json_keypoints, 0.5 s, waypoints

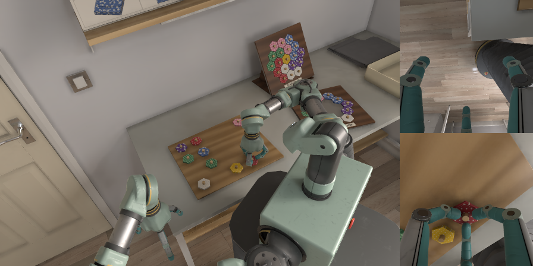R 349 -244 820, -1 0 -100, -97 24 1, 23, tips 0 -20 133, 17 10 132, -17 10 132. L 375 253 959, 0 0 -100, 0 -100 0, 142, tips 0 82 147, 71 -41 147, -71 -41 147. Base. Camera -57 435 1781, 51 -50 -70, -78 -61 -14
{"right": {"points": [349.9, -244.8, 939.5, 370.3, -249.6, 819.4, 328.3, -239.0, 819.7], "thumb": [0.0, -19.5, 133.0], "index": [17.2, 9.9, 132.4], "middle": [-17.0, 9.7, 132.4]}, "left": {"points": [375.3, 252.8, 1078.7, 375.1, 171.5, 958.8, 375.1, 333.6, 958.5], "thumb": [0.0, 82.0, 146.6], "index": [71.1, -41.0, 146.5], "middle": [-71.1, -41.0, 146.5]}, "base": [0.0, 0.0, 0.000]}

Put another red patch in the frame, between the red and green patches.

{"right": {"points": [349.8, -244.8, 937.1, 366.0, -248.6, 817.0, 332.6, -240.2, 817.2], "thumb": [0.0, -14.5, 132.0], "index": [13.2, 7.9, 132.4], "middle": [-13.0, 7.7, 132.4]}, "left": {"points": [375.1, 252.8, 1078.7, 375.0, 171.6, 958.8, 375.1, 333.7, 958.6]}, "base": [-0.1, -0.1, 0.000]}
